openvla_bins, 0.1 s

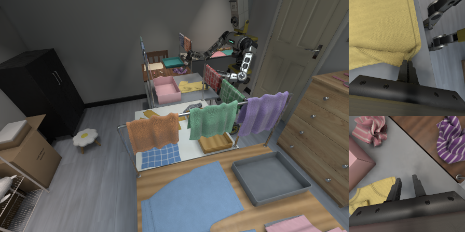R 112 -549 1726, -32 63 70, 34 -62 71, 30. L 344 -298 1540, 10 54 84, 97 13 -20, 2. Base. Camera 1583, -6 -77 -64

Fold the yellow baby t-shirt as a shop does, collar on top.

128 128 128 128 128 128 69 129 125 127 120 120 128 7 128 128 128
